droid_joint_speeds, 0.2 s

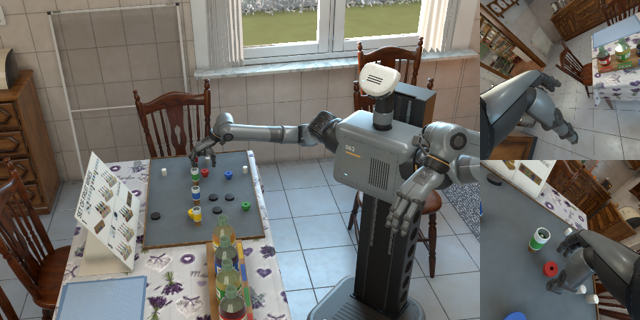R joints -40 38 53 104 47 -66 16, 189 -749 71, 0 1 -100, 60 -80 -1, 66, tips 16 5 124, 27 88 125, 6 88 124, -13 40 66. L joints 57 114 -16 123 114 -78 32, 461 298 459, 1 -1 -100, -99 17 -1, 96, tips 17 13 122, 29 -106 123, 6 -107 125, -18 -107 121. Torso joints 588. Base. Camera 1532 725 1321, -62 -58 -53, -66 75 -4

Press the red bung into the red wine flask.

[0.03, -0.05, -0.07, -0.03, -0.10, 0.07, 0.03, 0.31, 0.000, 0.000, 0.000, 0.000, 0.000, 0.000, 0.000, 0.000, 0.000, 0.000, 0.000, 0.000, 0.00, 0.00, 0.00, 0.00, 0.00, 0.00, 0.00, 0.00, 0.000, 0.000, 0.000, 0.000, 0.000, 0.000, 0.000, 0.000, 0.000, 0.000, 0.000, 0.000, 0.000, 0.000, 0.000, 0.00]
